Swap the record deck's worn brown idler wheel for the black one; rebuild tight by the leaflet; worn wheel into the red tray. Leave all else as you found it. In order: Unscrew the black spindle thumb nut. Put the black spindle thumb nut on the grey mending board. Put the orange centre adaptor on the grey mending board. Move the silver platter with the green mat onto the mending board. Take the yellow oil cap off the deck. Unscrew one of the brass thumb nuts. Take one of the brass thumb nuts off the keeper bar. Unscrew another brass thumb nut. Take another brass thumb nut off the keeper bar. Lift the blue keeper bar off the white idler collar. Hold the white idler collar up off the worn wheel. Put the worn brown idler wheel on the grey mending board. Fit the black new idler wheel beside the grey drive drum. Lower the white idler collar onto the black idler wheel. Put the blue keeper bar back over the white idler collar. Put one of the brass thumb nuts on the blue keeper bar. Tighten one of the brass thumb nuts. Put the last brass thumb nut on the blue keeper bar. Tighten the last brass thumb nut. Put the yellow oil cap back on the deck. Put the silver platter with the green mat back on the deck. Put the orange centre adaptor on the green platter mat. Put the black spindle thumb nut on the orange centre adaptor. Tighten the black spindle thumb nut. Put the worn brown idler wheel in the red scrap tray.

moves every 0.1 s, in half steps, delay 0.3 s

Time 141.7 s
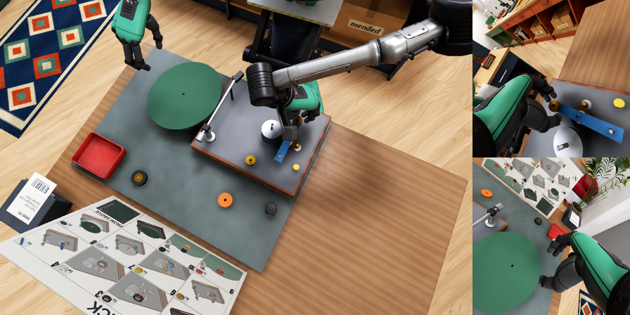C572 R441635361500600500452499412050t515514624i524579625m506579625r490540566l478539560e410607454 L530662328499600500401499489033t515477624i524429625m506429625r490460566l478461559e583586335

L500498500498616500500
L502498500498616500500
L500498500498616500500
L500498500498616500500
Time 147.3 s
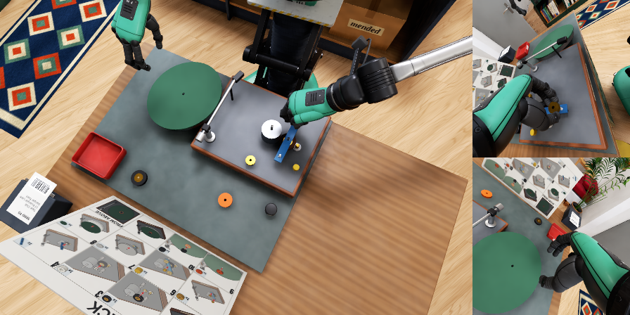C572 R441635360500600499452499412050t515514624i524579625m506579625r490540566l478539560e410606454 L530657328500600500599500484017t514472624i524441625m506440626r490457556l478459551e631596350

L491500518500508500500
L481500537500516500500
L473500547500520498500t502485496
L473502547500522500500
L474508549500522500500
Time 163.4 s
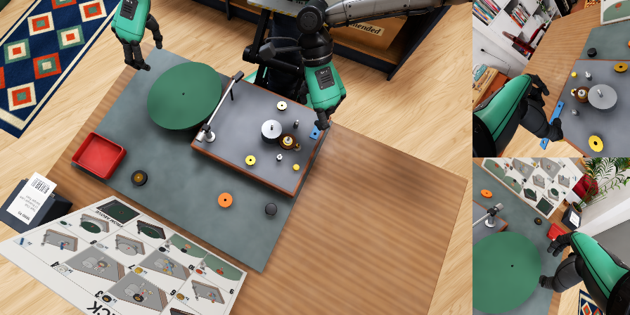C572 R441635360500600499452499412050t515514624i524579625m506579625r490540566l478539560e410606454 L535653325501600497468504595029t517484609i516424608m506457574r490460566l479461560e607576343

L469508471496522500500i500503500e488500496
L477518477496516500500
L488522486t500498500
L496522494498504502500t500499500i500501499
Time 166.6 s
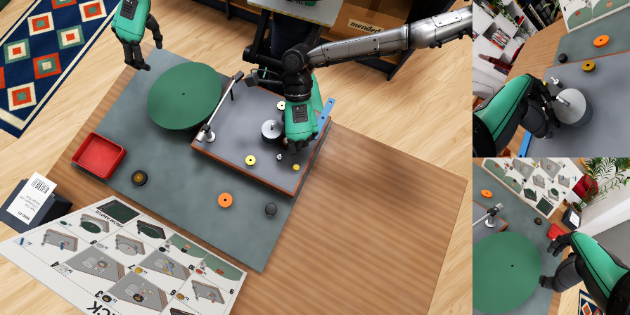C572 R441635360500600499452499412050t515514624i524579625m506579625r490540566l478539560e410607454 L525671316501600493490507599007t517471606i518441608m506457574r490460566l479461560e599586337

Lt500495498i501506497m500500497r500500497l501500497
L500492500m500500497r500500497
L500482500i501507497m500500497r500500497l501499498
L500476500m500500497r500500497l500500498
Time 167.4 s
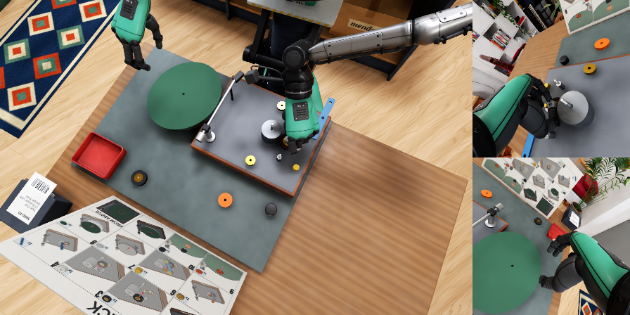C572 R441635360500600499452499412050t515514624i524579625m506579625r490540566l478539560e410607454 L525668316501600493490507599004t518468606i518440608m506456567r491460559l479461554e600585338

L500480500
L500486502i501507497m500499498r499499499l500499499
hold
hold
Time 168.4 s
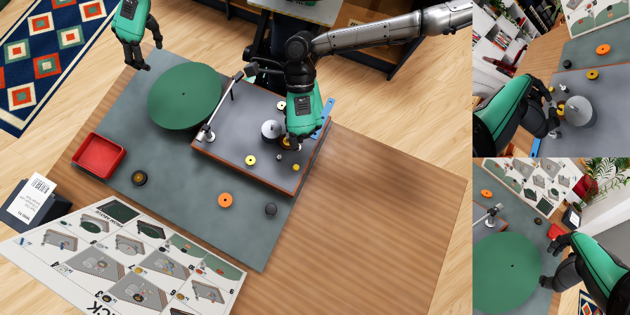C572 R441635360500600500452499412050t515514624i524579625m506579625r490540566l478539560e410607454 L525662316501600493490507599005t518468606i518440608m506455563r490458556l478458551e602583339

R520500489 L551482472
R541500477 L567488462
R567500464 L585490453e591540531
R585502453 L594490447e595560537
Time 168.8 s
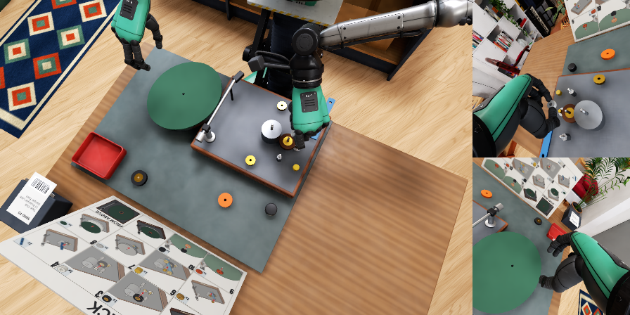C572 R441635360500600499452499412050t515514624i524579625m506579625r490540566l478539560e410606452 L529655314501600493490507599005t518468606i518440608m506455563r490458556l478458551e611582342

R594502447 L600490445e593568545
R598504447 L598490447
R600502447 L590490451
R600502447 L581490455
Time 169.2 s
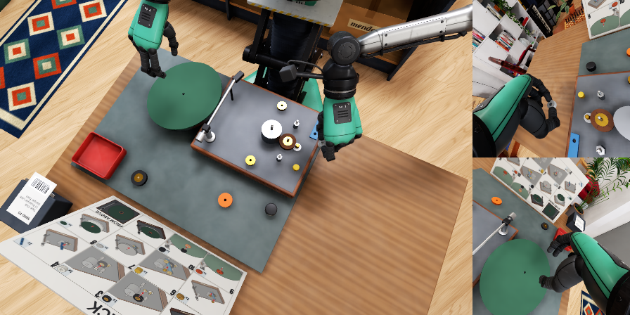C572 R455635352500600500452500412050t515514624i524579625m506579625r490540566l478539560e411605433 L546653304501600494490506599005t518468606i518440608m506455563r490458556l478458551e630593350

R600502445 L563492466
R598502445 L545494477
R598502447 L524496487
R598504447
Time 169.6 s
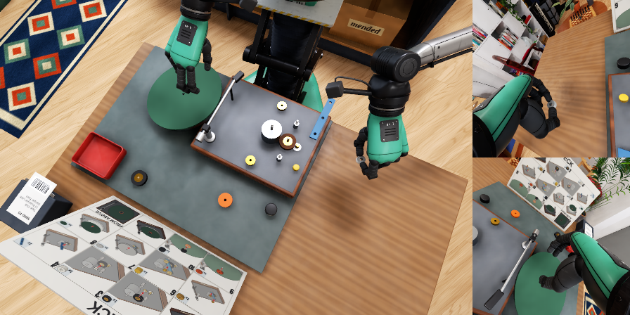C572 R476636341500600500452500412050t515514624i524579625m506579625r490540566l478539560e422603410 L564651294500600494490506599005t518468606i518440608m506455563r490458556l478458551e641602359

R598502445 L500498500498500498500
R598502447
R592506449498492498500 L498500502500500500500
R585512455498484498500
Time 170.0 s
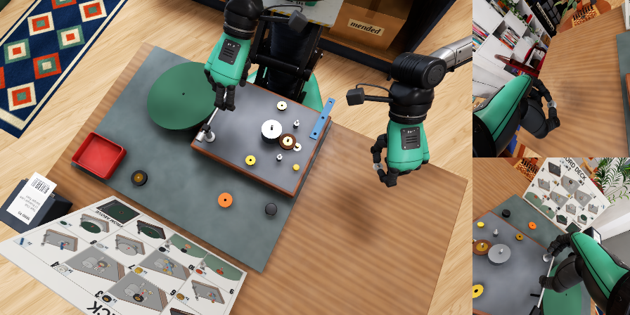C572 R497636329499600500452500412050t515514624i524579625m506579625r490540566l478539560e438600392 L569651291501600493490507599005t518468606i518440608m506455563r490458556l478458551e642603360

R563520466498474498500
R543524475498466500500 L500498500
R527526483498462498500
R520528487498460498500
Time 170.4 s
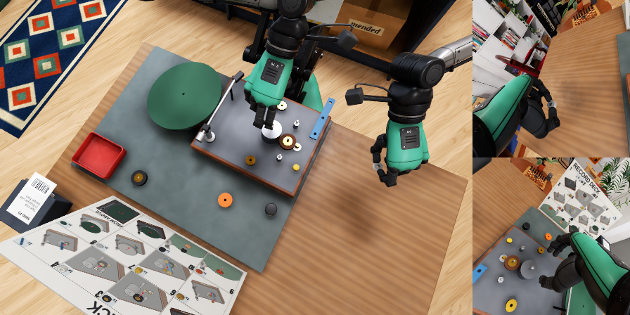C572 R516638319500600500458500409050t515514624i524579625m506579625r490540566l478539560e452600383 L568651291501600493490507599005t518468606i518440608m506455563r490458556l478458551e642603360

R514528492500460498500
R512528494500460500500
R508526496500462500500
R506524496498466498500
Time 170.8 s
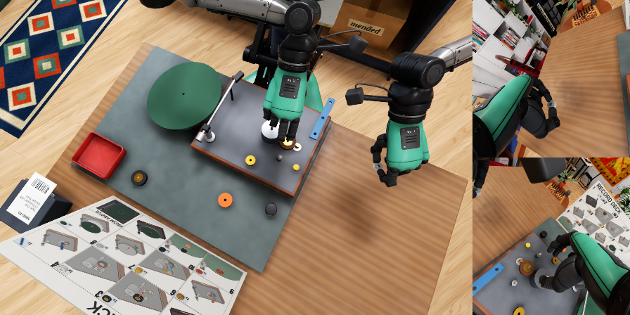C572 R521643316500600500480500402050t515514624i524579625m506579625r490540566l478539560e452603383 L568651291501600493490507599005t518468606i518440608m506455563r490458556l478458551e642603360

R504514498498478498500
Lt499496497r500499500
hold
hold
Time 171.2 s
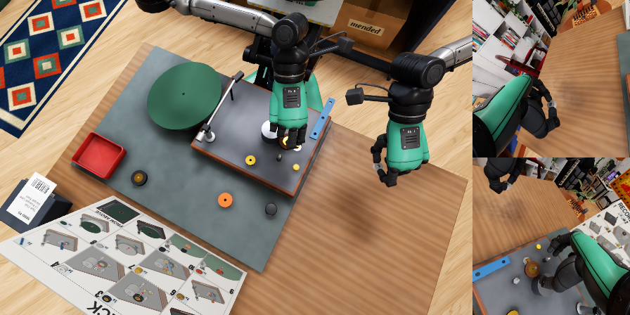C572 R523649315500600500507500400050t515514624i524579625m506579625r490540566l478539560e448607384 L569651291501600493490507599005t518468606i518440608m506455563r490458556l478458551e642603360

R500516500
R502536498502500500500
R502544498
R502542498
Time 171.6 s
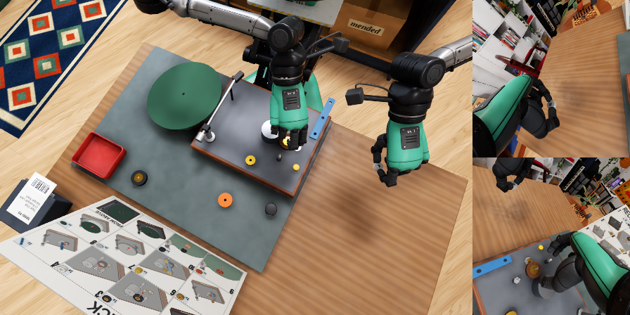C572 R524650315500600499511499401050t515514624i524579625m506579625r490540566l478539560e448608385 L569651291501600493490507599005t517467606i518440608m506455563r490457556l478458551e642603360

R500536500
R500534502500502500500e500524502
R500532502
R500530500
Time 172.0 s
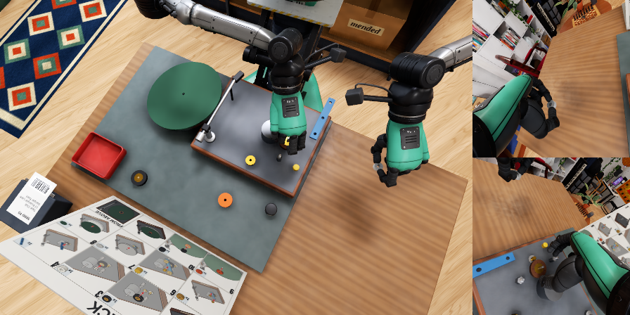C572 R524657314500600500511500401050t515514624i524579625m506579625r490540566l478539560e448611384 L568651291501600493490507599005t517467606i518440608m506455563r490457556l478458551e642603360

R500526500
R500518500
R500514500
R500512500
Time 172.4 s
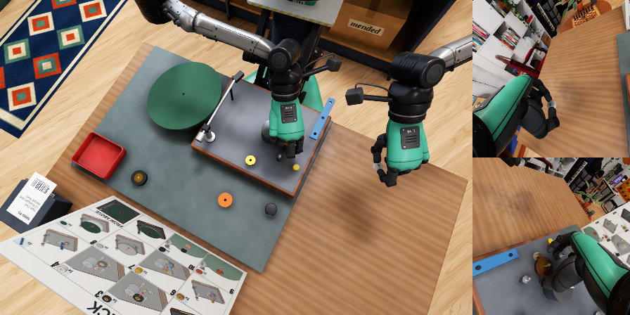C572 R524664314500600500510500401050t515514624i524579625m506579625r490540566l478539560e448615385 L568651291501600493490507599005t517467606i518440608m506455563r490457556l478458551e642603360

R500508500
hold
hold
hold
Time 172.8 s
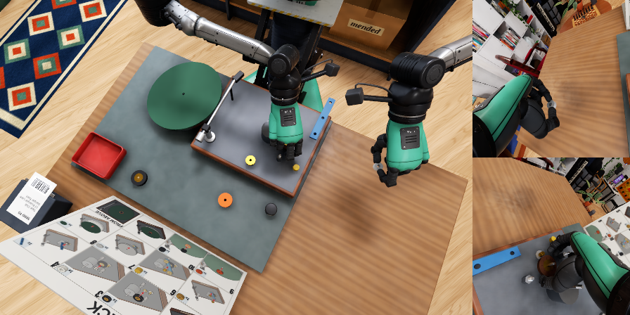C572 R524668314500600500510500401050t515514624i524579625m506579625r490540566l478539560e449617385 L568651291501600493490507599005t517467606i518440608m506455563r490457556l478458551e642603360

Rt500506500i500495500m500495500
hold
Ri500495500m500495500
Rt500499500i500496500m500495500
Rt500499500i500496500m500495500
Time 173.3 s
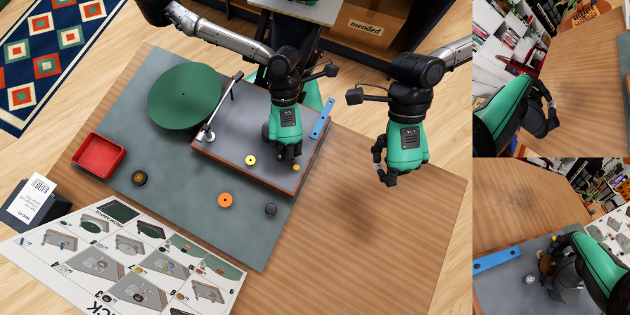C572 R524668314500600500510500401043t515517624i524576625m506575625r490540566l478539560e449617385 L568651291501600493490507599005t517467606i518440608m506455563r490457556l478458551e642603360

Ri500496500m500495500
Ri500496500m500501500
Ri500496501m500501500
Ri500501500m500499499
Rt500507499i499499499m500496499r500500499l500500499
Rt500509499i499497499m500495499r500500497l501500497
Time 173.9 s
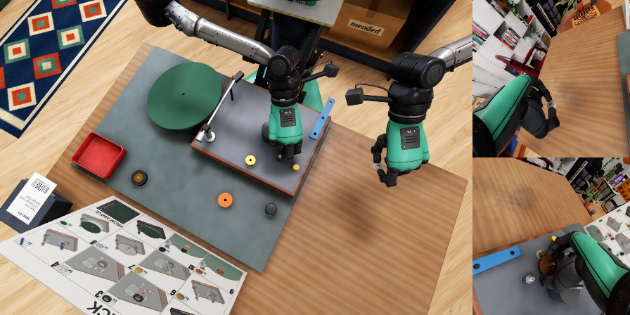C572 R524668314500600500510500401040t515516625i524570625m506571626r490540566l478539560e449617385 L569651291501600493490507599005t517467606i518440608m506455563r490457556l478458551e642603360

Rt500508499
R500494502t500508499i500496499m500495499r500500497l501500497
R500484502t500509499i500496499r500500497l500500498
R500476500r500500497l500500498
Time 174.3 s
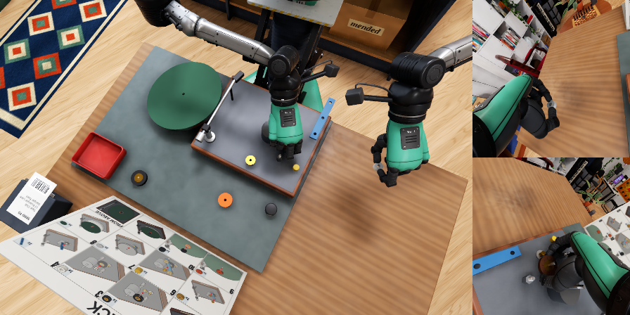C572 R524668314500600500510500401038t515517624i523570625m506570625r490540564l479539558e449617385 L568651291501600493490507599005t517467606i518440608m506455563r490457556l478458551e642603360

R500472500m500494498r500500497l500501498
R500474502t501510498i499496499r500500497l501501498
R500474502l500501498
R500474500i499495499r500501498l500501498
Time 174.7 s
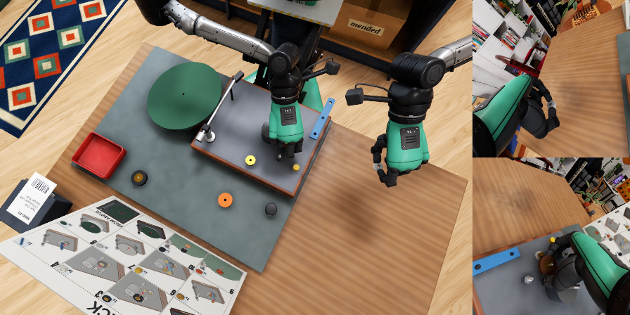C572 R524665314500600500510500401038t515518624i524569625m506570626r490540561l479539555e448615385 L568651291501600493490507599005t517467606i518440608m506455563r490457556l478458551e642603360

R500472500t500510499
R500474500l500501498
R498474500t500511499r499501499
R500480500
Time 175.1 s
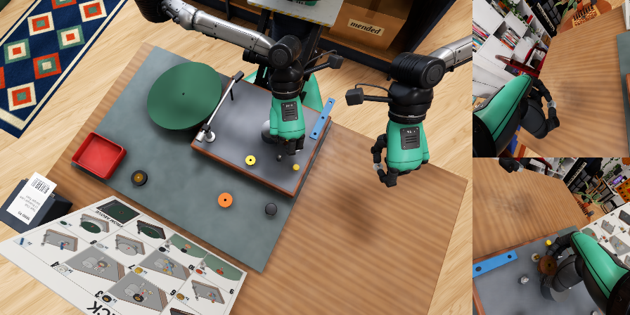C572 R524660314500600500510500401037t516518624i523569625m506570625r490541558l479541552e448612385 L568651291501600493490507599005t517467606i518440608m506455563r490457556l478458551e642603360

R500488500t500512498m500494498r499501499
Rr500502499
Lt499497498i501508496
Ri500495499m500493498
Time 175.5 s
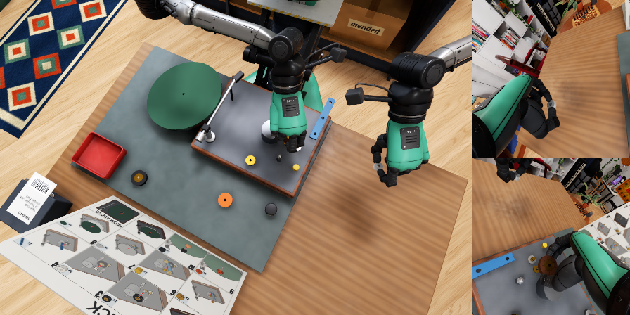C572 R524655314500600500510500401037t515518624i523569625m506570625r490542557l478542551e448611384 L568651291501600493490507599005t517467606i518440608m506455563r490457556l478458551e642603360

R500488500t501513498i500494499
R500466500
R488446496500504500500
R466434487500512500500
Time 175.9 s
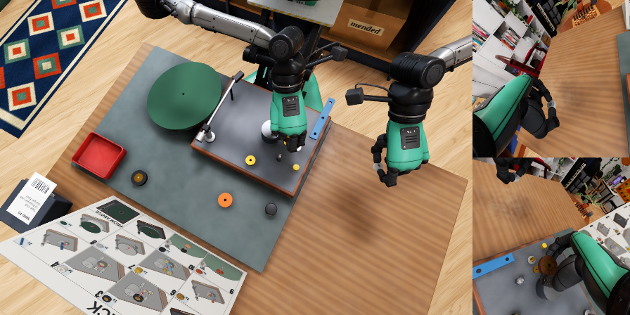C572 R524655314500600500510500401037t515518624i524569625m506570625r490543556l478542551e448611384 L568651291501600493490507599005t517467606i518440608m506455563r490457556l478458551e642603360

R439446476500522500500
R415472467500530500500
R401494461500534500500
R397500457500536500500
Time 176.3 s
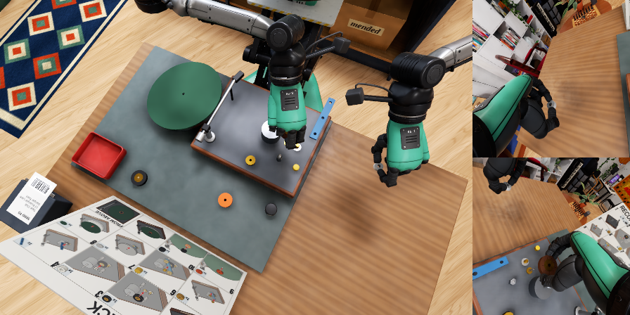C572 R519644312500600500505500400037t515518624i524569625m507570625r490543556l478542551e447605386 L569651291501600493490507599005t517467606i518440608m506455563r490457556l478458551e642603360

R397500457500538500500
R399500459500538502500
R397500459500538502500
R399500459500536502500
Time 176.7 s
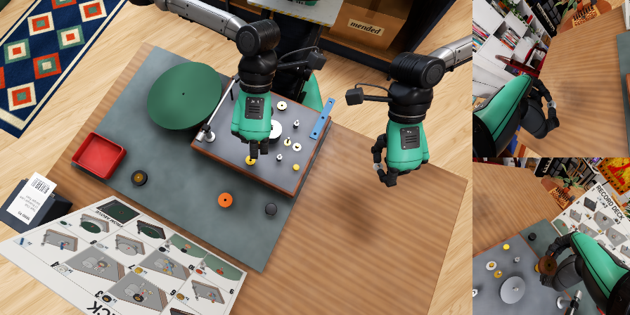C572 R499643304501600500480500402037t515518624i524569625m507570625r490543556l478542551e442604388 L568651291501600493490507599005t517467606i518440608m506455563r490457556l478458551e642603360

R397502457500536502500
R399502457498536500500
R399506459498538500500
R401512459498538502500
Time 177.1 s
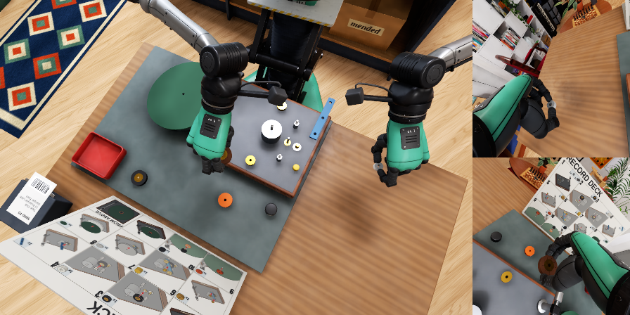C572 R481643297501600501458501409037t515518624i524569625m507570625r490543556l478542551e442604389 L569651291501600493490507599005t517467606i518440608m506455563r490457556l478458551e642603360

R409534463500534502500
R425562470500526502500
R449582480498518502500
R476590489498510500500
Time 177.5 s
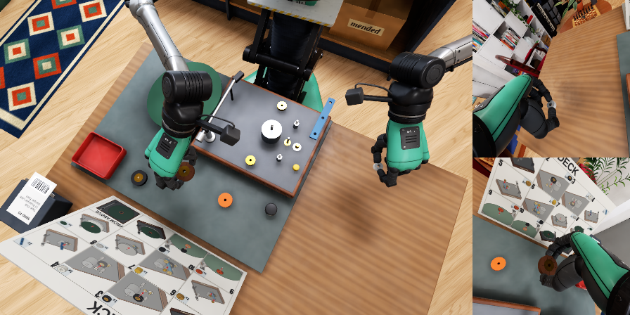C572 R457645287501600500433500426037t515518624i524569625m507570625r490543556l478542551e446605386 L568650291501600493490507599005t517467606i518440608m506455563r490457556l478458551e642603360

R492588496
R500582500
R502570500
R502554500
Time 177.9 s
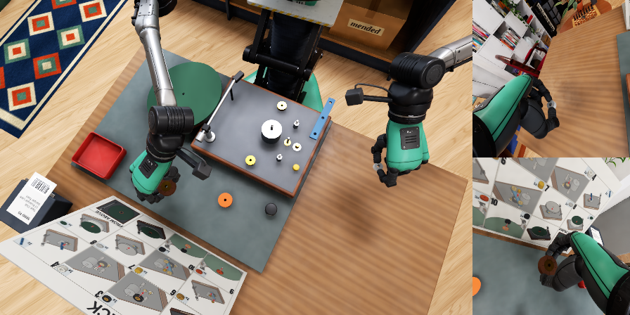C572 R447661283501600500425501434037t515518624i524569625m507570625r490543556l478542551e449613384 L568651291501600493490507599005t517467606i518440608m506455563r490457556l478458551e642603360

R502538500
R500524502
R500516502
R500514500
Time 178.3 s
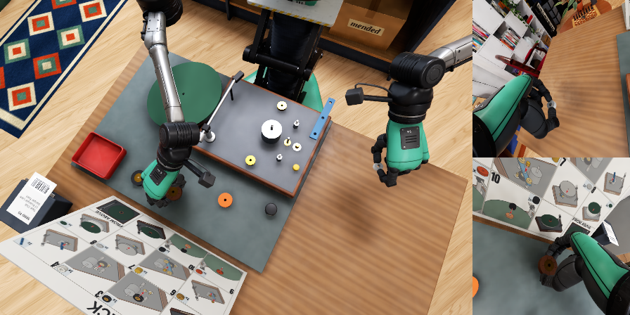C572 R447675283501600500425500434037t515518624i524569625m507570625r490543556l478542551e450618384 L568651291501600493490507599005t517467606i518440608m506455563r490457556l478458551e642603360

R500510500
R500504500
hold
hold
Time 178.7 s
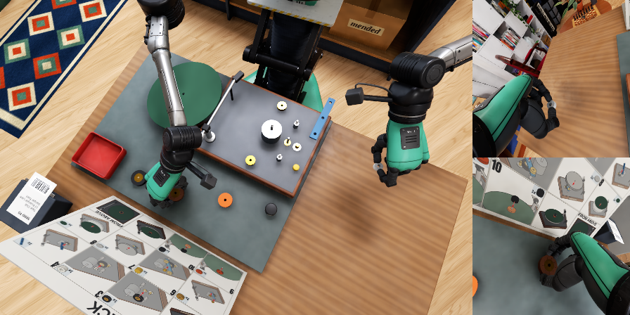C572 R447678283501600500425500434037t515518624i524569625m507570625r490543556l478542551e451619384 L568651291501600493490507599005t517467606i518440608m506455563r490457556l478458551e642603360

R500504500t501507499i499497499m500497499
Rt501500500i500499500m500499500
Rt500499500i500501500m500501500
Rt500499500i500502500m500502500
Rt500498500i500503500m500503500
Rt500497500i500504500m500504500
